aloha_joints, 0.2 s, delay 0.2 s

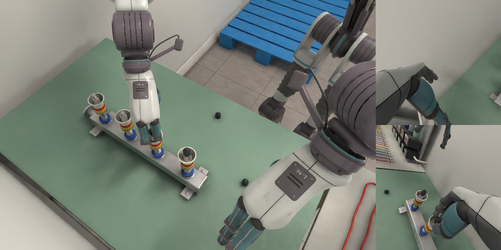R joints 116 43 -118 101 87 -31 8, 727 -92 187, 1 -1 -100, 62 78 0, 18, tips 21 38 153, 34 76 155, 9 77 155. L joints 66 43 -34 112 43 -95 39, 729 242 323, 0 0 -100, -100 0 0, 119, tips 21 13 152, 30 -130 154, 6 -130 154. Torso joints 522. Base. Camera 900 271 794, -35 -43 -83, -77 64 -2
[1.155, 0.752, -0.589, 1.951, 0.744, -1.657, 0.684, 1.00, 0.021, 0.013, 0.152, 0.030, -0.130, 0.154, 0.006, -0.130, 0.154, 2.026, 0.742, -2.062, 1.756, 1.527, -0.536, 0.134, 0.15, 0.021, 0.038, 0.153, 0.034, 0.076, 0.155, 0.009, 0.077, 0.155, 0.522, 0.000, 0.000, 0.000]

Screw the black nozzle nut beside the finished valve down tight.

[1.155, 0.753, -0.588, 1.950, 0.744, -1.657, 0.684, 1.00, 0.021, 0.013, 0.152, 0.030, -0.130, 0.154, 0.006, -0.130, 0.154, 2.027, 0.741, -2.061, 1.757, 1.525, -0.538, 0.139, 0.08, 0.021, 0.038, 0.153, 0.034, 0.066, 0.155, 0.009, 0.068, 0.154, 0.522, 0.000, 0.000, 0.000]
